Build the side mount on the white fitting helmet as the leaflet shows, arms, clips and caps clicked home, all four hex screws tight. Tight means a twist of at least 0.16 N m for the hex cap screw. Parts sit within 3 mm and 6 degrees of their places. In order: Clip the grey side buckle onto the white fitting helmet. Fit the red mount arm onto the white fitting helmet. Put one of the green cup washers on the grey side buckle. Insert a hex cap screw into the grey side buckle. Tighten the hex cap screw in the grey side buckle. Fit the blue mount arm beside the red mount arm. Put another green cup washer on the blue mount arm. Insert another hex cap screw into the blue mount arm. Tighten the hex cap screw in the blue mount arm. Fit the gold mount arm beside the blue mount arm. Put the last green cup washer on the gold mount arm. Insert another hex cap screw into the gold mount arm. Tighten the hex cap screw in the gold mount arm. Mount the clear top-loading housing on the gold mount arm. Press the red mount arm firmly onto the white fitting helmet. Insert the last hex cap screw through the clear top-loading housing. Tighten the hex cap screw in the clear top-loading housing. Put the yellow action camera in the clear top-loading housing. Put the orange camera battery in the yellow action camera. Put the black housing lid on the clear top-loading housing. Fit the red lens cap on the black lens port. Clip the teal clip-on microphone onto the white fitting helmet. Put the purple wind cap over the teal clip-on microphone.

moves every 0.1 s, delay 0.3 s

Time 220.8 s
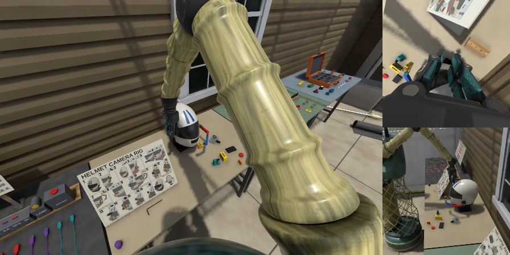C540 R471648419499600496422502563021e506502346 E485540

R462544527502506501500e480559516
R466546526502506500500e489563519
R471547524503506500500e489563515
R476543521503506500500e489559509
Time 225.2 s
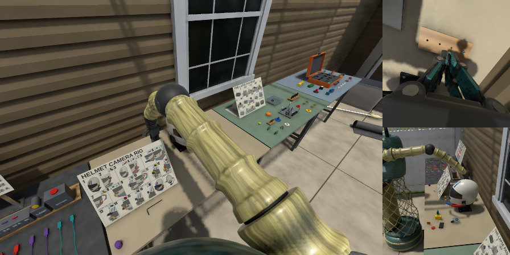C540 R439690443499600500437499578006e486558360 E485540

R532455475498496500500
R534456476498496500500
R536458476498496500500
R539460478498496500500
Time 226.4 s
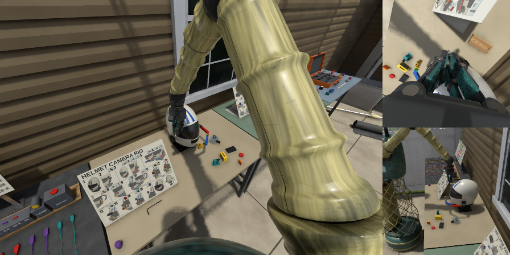C540 R486640415496600498424498565006e523492345 E485540

R548525514501497498500
R541534519501498498500
R535539522502498498500
R527538522502498498500e510531523
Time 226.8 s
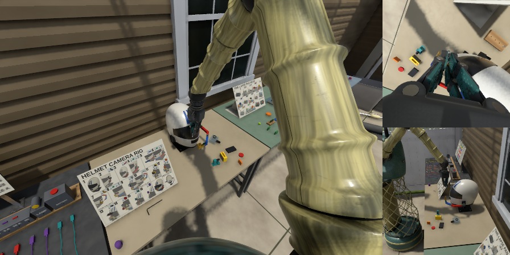C540 R507641415496600497420498560006e539490347 E485540

R521533519502499498500e507529520
R513524514
R507515509
R502507504
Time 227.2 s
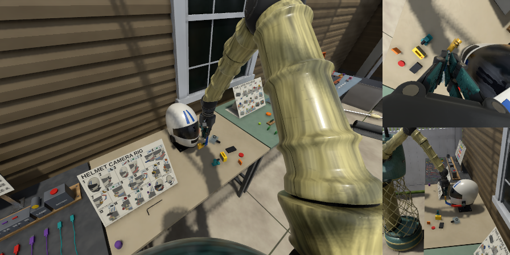C540 R524656423498600498418499557006e546502357 E485540

hold
hold
hold
hold
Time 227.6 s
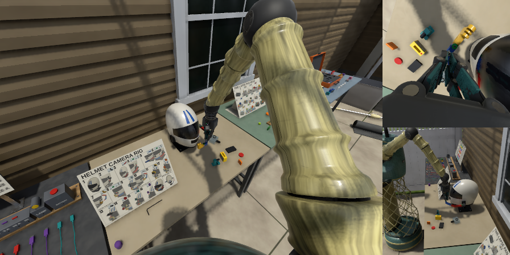C540 R530666428499600500418500557006e547509362 E485540

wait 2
R498500500
R497501499
R495502499501499500500
R494502499
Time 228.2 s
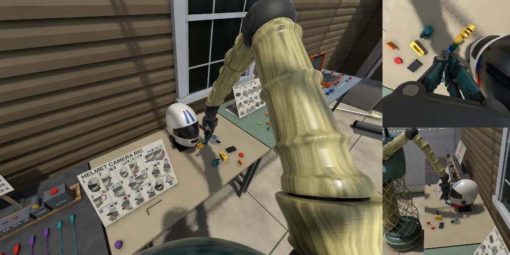C540 R530666429499600500418499557006e547509362 E485540

R495502499501500501500
R495502499
R496502499
R496503499
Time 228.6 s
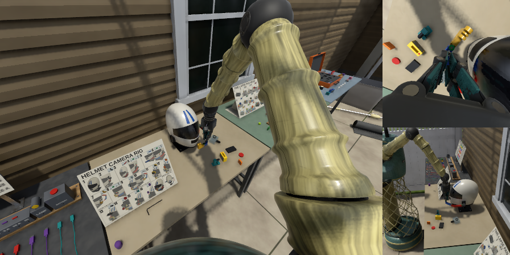C540 R528667428499600501417499556006e546510362 E485540

R497504499
R499505500
R500505500
R500500500
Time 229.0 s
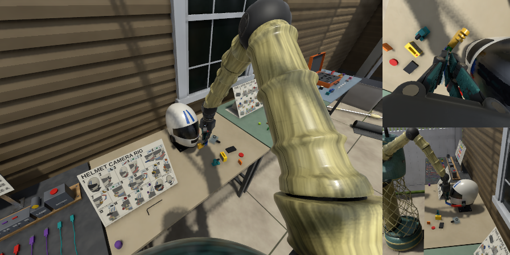C540 R526668428498600501418498557006e545510362 E485540

hold
hold
hold
hold
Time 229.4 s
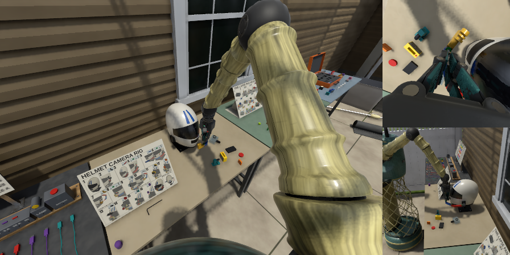C540 R526669428498600501418498557006e545511363 E485540

hold
hold
R500500499
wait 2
R500500501
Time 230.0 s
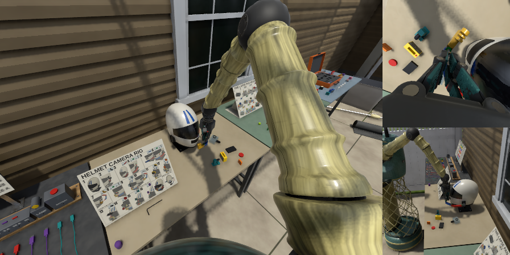C540 R526669428498600501418498557006e545511363 E485540

hold
R500500499
hold
hold
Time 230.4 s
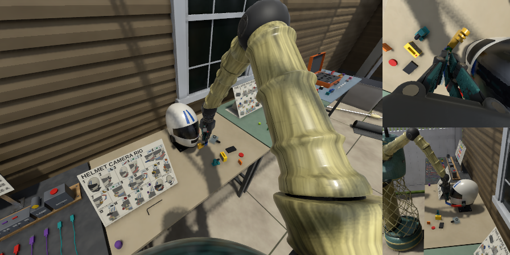C540 R526669428498600501418498557006e545511362 E485540

hold
R499500499
R499500500
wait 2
R500501500
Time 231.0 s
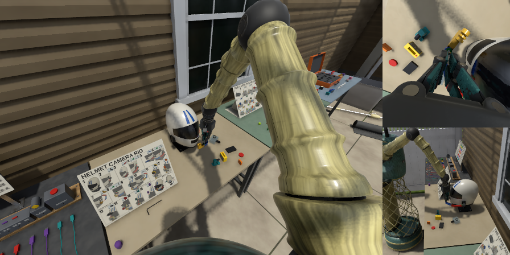C540 R526669428498600501418498557006e545511362 E485540

R500503500
R500504500
R500504500
R500504499
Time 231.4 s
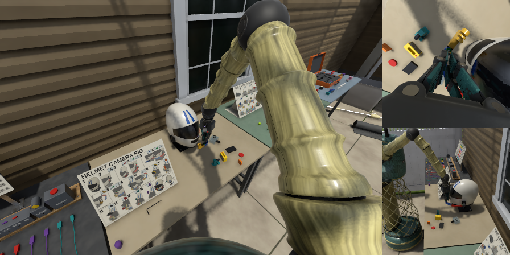C540 R526669428498600501418498557006e545511363 E485540

R500505499
R500505500
R499505500
R499505500
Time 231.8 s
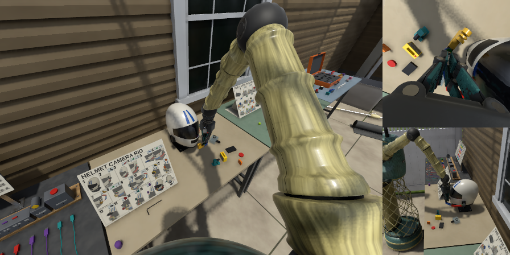C540 R526671428498600501418498557006e545513363 E485540

R500504500
R500503500
hold
hold
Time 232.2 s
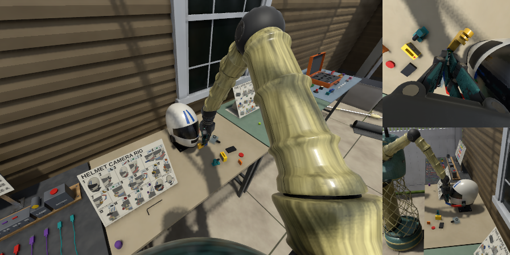C540 R526673428498600501418498557006e544514364 E485540

R500500500
hold
hold
hold
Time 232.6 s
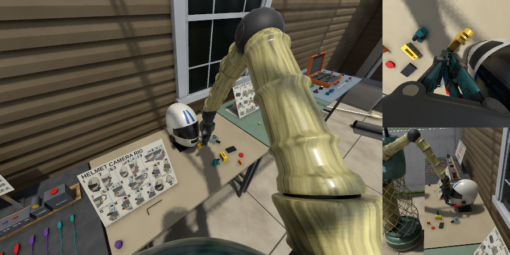C540 R526674428498600501418498557006e544515365 E485540

hold
hold
R500501500500500500510
hold
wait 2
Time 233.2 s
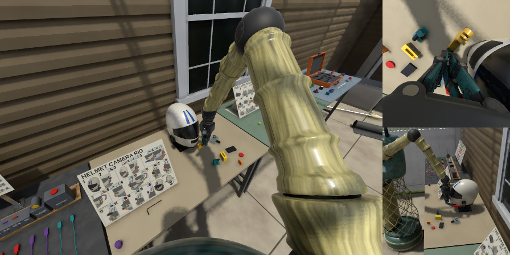C540 R526673428499600501418498557006e544514364 E485540

R499500500501496500500
R497499501500481499500
R495499500499465498500
R494500495499453498500
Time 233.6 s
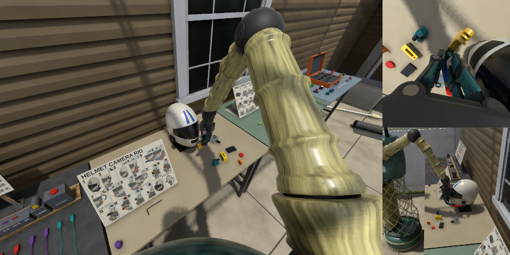C540 R526674428498600501417498556016e544515364 E485540

R494501489500446499500
R500500483500444499500
R505500482500444499500e538502500
R507500491500444500500
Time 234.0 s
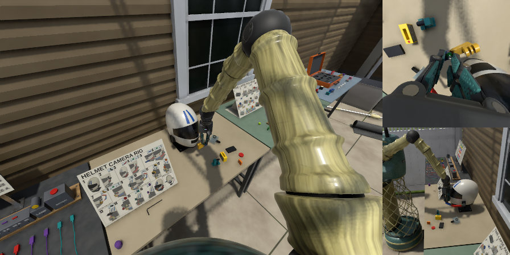C540 R524674427500600500401500512016e549516365 E485540

R507501500499443500500
R504501505499443499500
R502500507500444500500
R500499506500445500500
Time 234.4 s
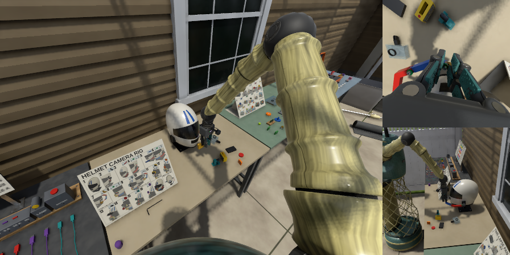C540 R526674422500600501434500425016e565517366 E485540

R499499506500445500500e530522502
R497500506500445500500e526522502
R497501506500447500500e521521502
R495500505500447500500e517519502
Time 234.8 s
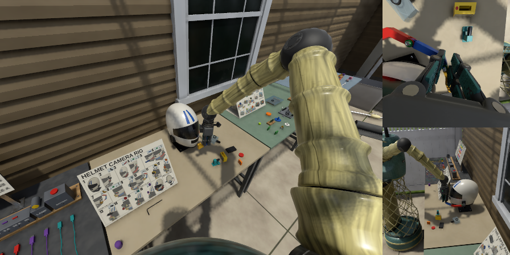C540 R527674425500600500514500401016e580525367 E485540

R494500503500448500500e514518502
R494500502501452500500e512515501
R494500501500457500484e509513501
R496499501500472500500e505508501
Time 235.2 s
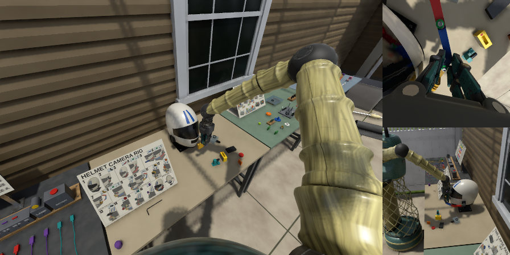C540 R525674427500600499576500435016e590535367 E485540

R498500500500489500500
R499500500
hold
R501500500501513500500
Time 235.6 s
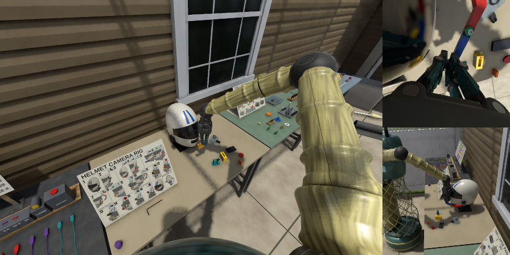C540 R523674428500600499600500491007e594540368 E485540

R503500499501530500500
R505500498500542500500e493489499
R505500497500549500500e491486498
R505500496500551500500e487483498
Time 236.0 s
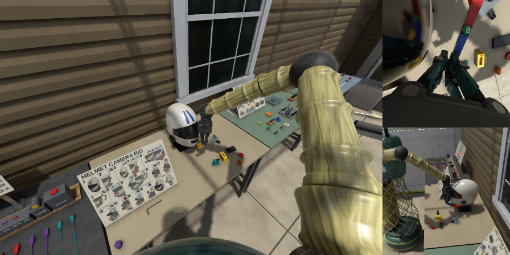C540 R524674428500600500598500478007e593539368 E485540

R504500495500552500500e483481498
R503500494500553500500e480480498
R501500493500555500500e476480498
R500500493500555500500e472480498
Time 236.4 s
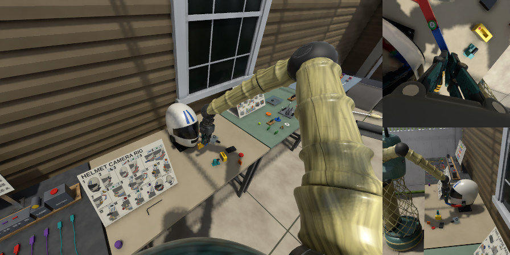C540 R526674426499600500557500418007e589533367 E485540

R499500493500556500500e467479498
R497500494500557500500e464481498
R495500494500558500500e461483498
R495500496500556500500e459484497
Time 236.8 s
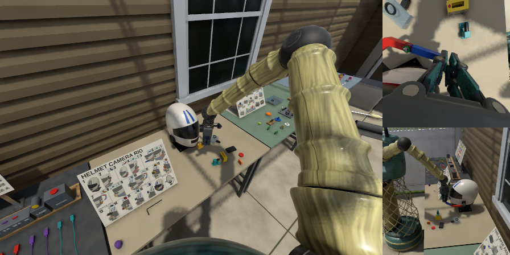C540 R527674424499600501487501401007e579524367 E485540

R495500497500549501500
R495500499500538500500
R497500500500521500500
hold
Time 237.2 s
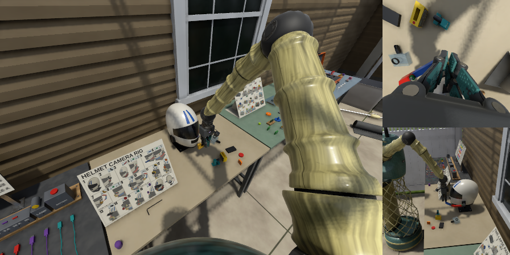C540 R525674421500600500412500453007e563517366 E485540

hold
hold
R502500501500482500510
R504500502500463500509
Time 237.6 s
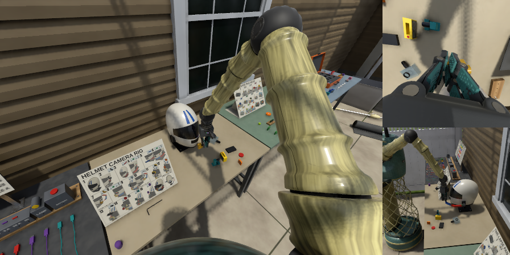C540 R524674420500600500402500479007e555514365 E485540

R505500503500451500500
R506500504500445499500
R504500505500443499500e543520503
R502500506500441500500e543523503
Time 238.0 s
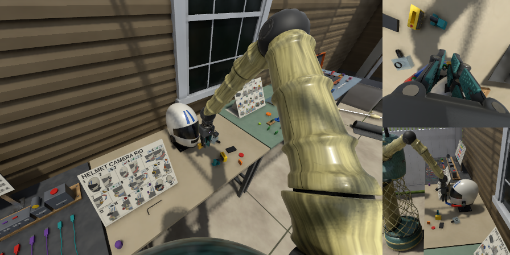C540 R525674421500600500416500445016e561516365 E485540

R501500507500443500500e535521502
R500500507500444500500e530521502
R498500506500446500500e525521502
R496500505500447500500e520520502
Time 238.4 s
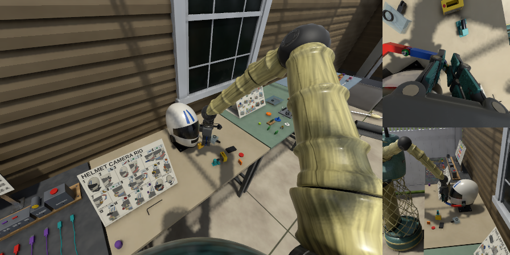C540 R527674424500600500489500401016e578523366 E485540

R495499505500447500500e517519502
R494500504500447500500e519523502
R494500503500450500500e517521501
R495501502501455500500e512517501
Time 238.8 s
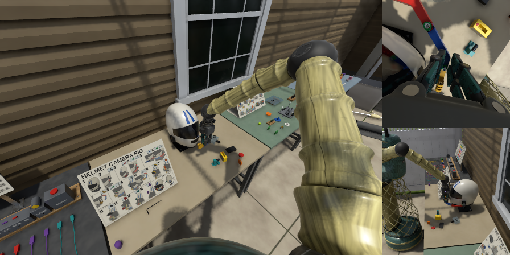C540 R526674426500600500565500424016e589532367 E485540

R496500501501478500484
R500499499500511500500
R503499497500536500500e484480499
R505500496500548500500e477474499
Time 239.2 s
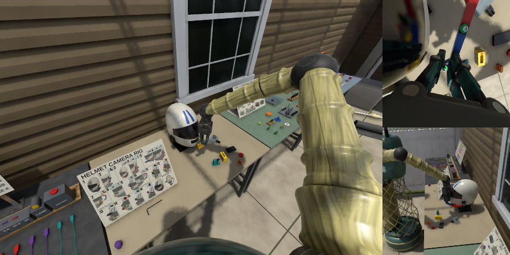C540 R524674428500600500599500483016e595541368 E485540

R505500495500552500500
R504500494500554500500
R503500494500553500500
R502500493500554500500e476481498
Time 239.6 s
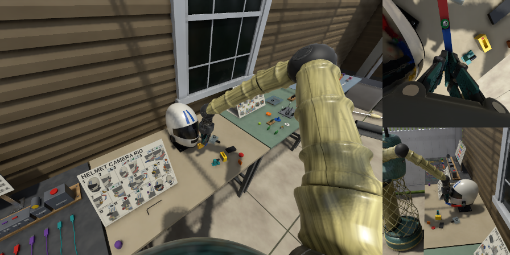C540 R526674427500600500575500434006e590535368 E485540

R500500493500555500500
R499500493500556500500
R497500493500557500500
R495500494500558500500
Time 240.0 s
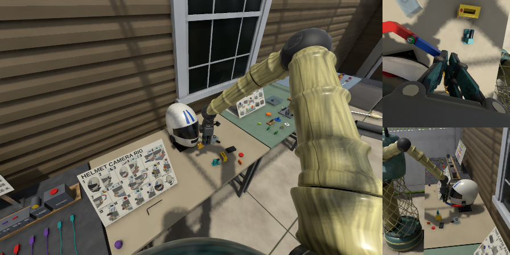C540 R527674424500600500503500400006e580525367 E485540

R495500495500557501500
R494500497500551501500e467490497
R495500499500541500500e473494498
R497500500500524500500
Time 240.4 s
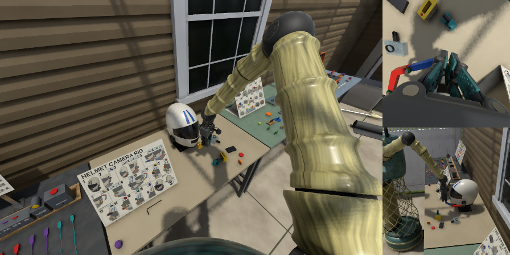C540 R525674421500600500425500434006e564517366 E485540

hold
R500500501500501500500
hold
R500500501500497500510
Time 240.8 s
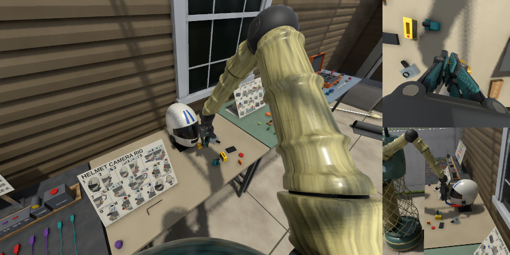C540 R524674420500600500402500478006e553514364 E485540

R502500501500482500500
R504500502500465500500
R506500503500452500500
R505500504500445500500
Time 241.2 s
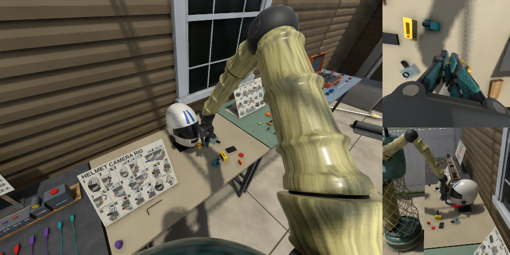C540 R524674420500600500403500477008e552514364 E485540

R503500505500442500500
R502500506500442499500e540520503
R501499507500443499500
R500500507500445500500
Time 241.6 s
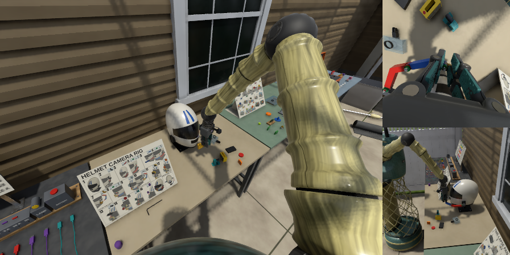C540 R526674422500600500447500415016e566518366 E485540

R498500506500446500500
R496500505500447500500
R495500505500448500500e520520502
R494500504500448500500e520522502
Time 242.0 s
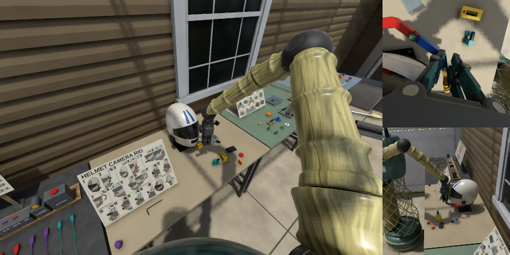C540 R527674425500600500530500405017e582526367 E485540

R494500503500450500500e520522501
R495500502500455500500e515518501
R497500501500477500483e507508500
R500500499501511500500
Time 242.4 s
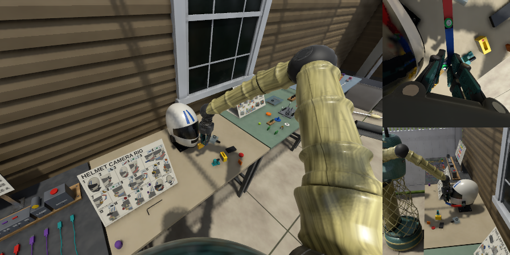C540 R525674427500600500589500455016e591536368 E485540

R503499497501536500500e484481499
R505500496500549500500e476474499
R505500495500554501500
R504500494500555501500
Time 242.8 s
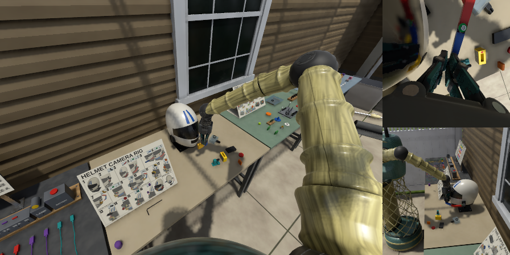C540 R524674428500600500595500468007e593539368 E485540

R503500493500555500500
R502500493500555500500
R500500492500556500500e471481497
R499500493499557500500e469483497
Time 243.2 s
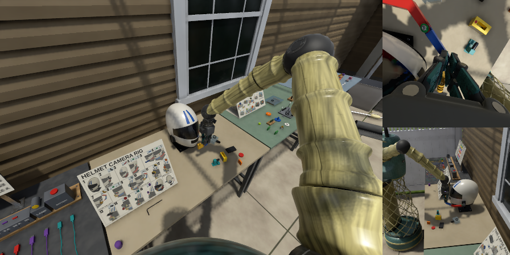C540 R526674426499600500551501414007e584529367 E485540

R497500493499558501500
R496500494500559501500
R495500495500557500500
R494500497500550500500
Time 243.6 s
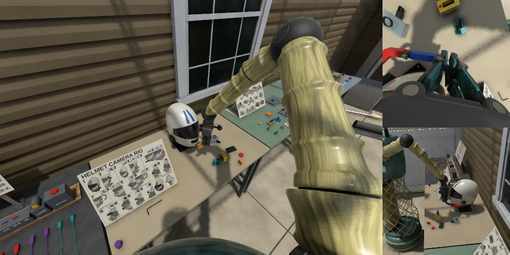C540 R527674423500600501469501405007e571520366 E485540

R495500498500540500500
R497500499500522500500
hold
R500500500500501500500
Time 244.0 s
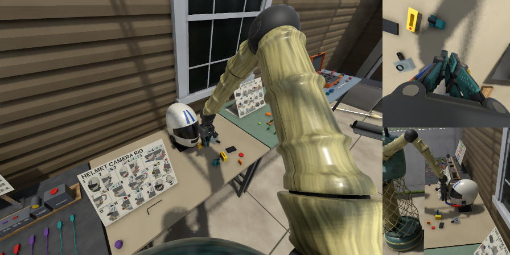C540 R524674420500600501406500466007e553514364 E485540

hold
R500500500500496500510
R502500501500481500509
R504500502500465500500e531507504
